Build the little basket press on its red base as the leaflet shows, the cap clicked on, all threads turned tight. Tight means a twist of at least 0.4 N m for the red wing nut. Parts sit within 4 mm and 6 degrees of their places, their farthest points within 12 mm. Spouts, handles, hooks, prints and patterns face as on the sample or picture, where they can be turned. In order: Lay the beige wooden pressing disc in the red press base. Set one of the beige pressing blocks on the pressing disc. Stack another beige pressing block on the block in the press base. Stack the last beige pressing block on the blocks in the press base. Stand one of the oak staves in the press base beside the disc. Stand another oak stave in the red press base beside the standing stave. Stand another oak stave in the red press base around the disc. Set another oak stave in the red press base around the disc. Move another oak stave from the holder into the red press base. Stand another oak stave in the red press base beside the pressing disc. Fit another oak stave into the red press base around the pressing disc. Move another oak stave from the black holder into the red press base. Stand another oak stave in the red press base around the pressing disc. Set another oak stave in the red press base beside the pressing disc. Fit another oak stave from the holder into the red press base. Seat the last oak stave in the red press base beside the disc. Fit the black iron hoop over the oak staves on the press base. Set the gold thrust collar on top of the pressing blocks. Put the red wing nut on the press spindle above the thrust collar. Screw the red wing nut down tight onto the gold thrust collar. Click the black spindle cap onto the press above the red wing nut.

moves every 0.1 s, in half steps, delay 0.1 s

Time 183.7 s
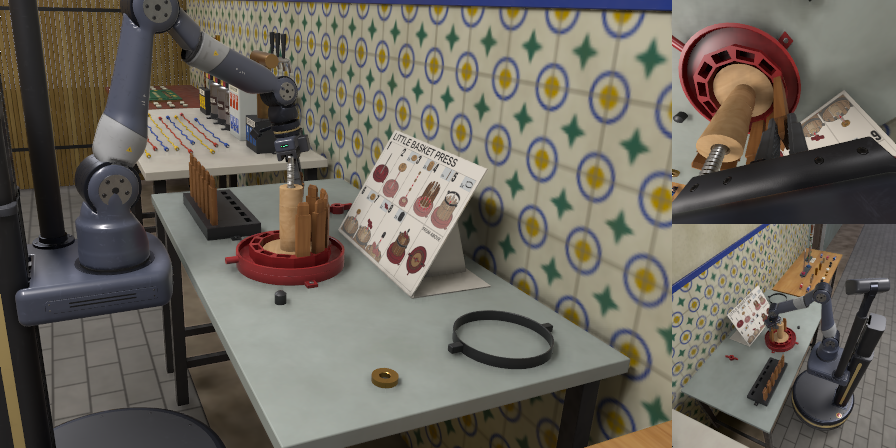C519 R485603616522597497513500599013e411500579

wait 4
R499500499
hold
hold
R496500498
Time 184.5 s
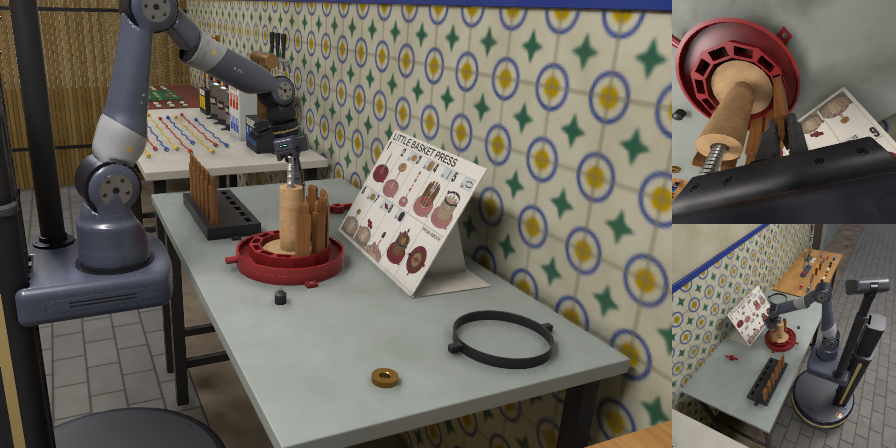C519 R485602616525597496513500599013e411500579

R494500500500498500500
R496506498
R499516499
R499530499
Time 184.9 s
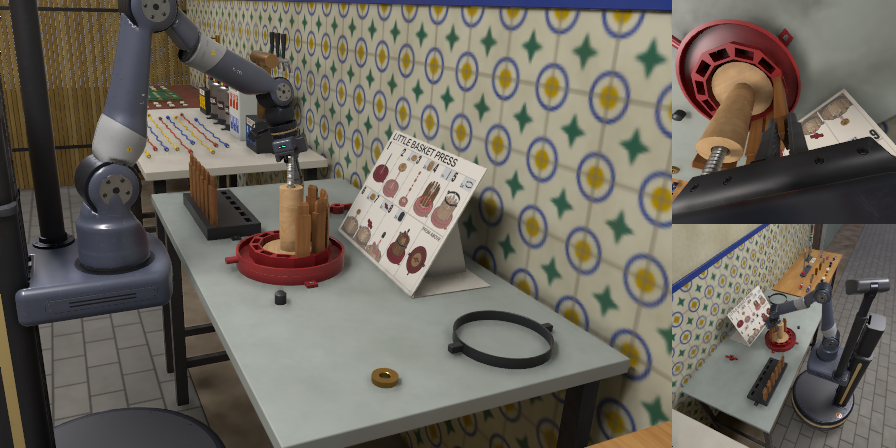C519 R485604616525597497512501599013e411500579

R499540499
R500538500
R499528499
R499516499
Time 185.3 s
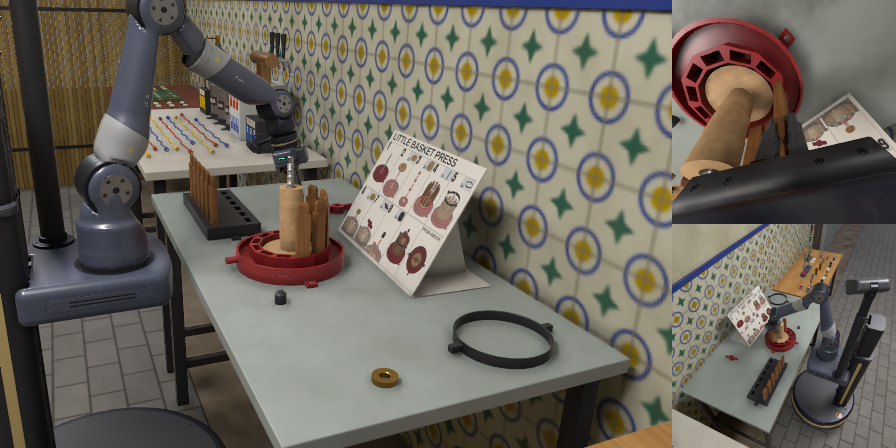C519 R485610616525597496512501599013e414501581

hold
hold
R499508499
R499502499500500503519
R499500499
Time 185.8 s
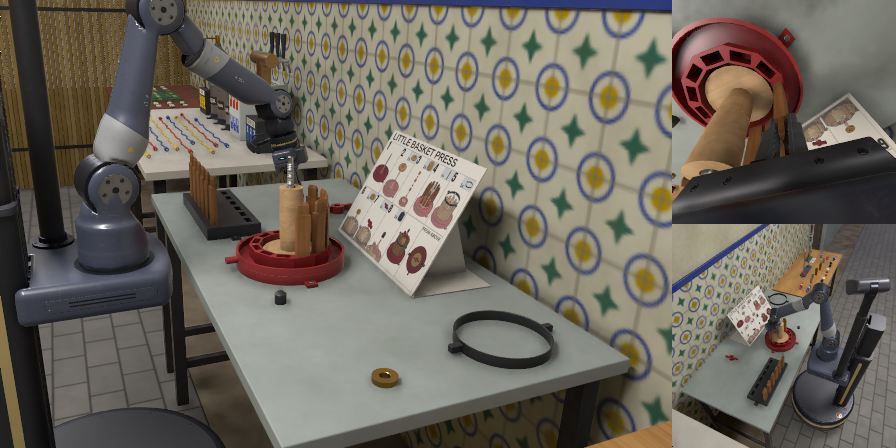C519 R484610616526597496512501599014e414501581

hold
hold
R497500500
R484502501
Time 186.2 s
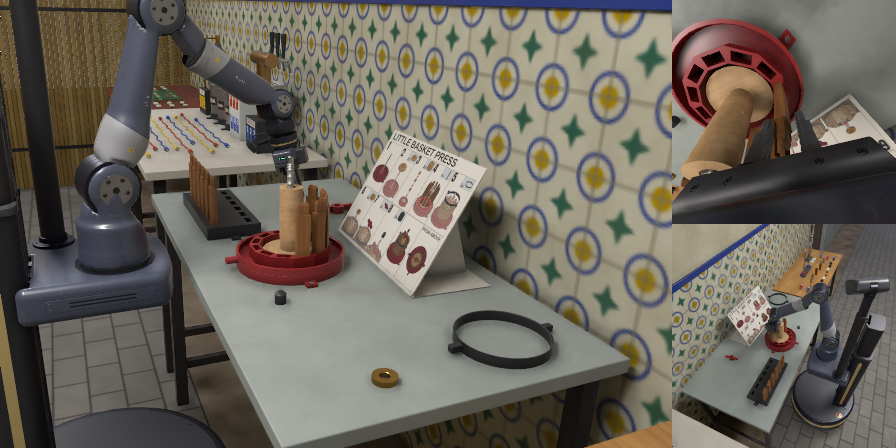C519 R484610616524597496512501599032e414501581

R472506502
R465508503500504500500
R462510503501508501500
R456508506501518504500
